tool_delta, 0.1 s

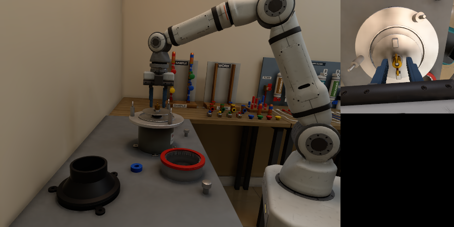R -37 177 826, 0 100 0, 100 0 6, 37. Camera 1175, 2 25 97, 100 -6 0

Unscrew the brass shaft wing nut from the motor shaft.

R500500500500500500463
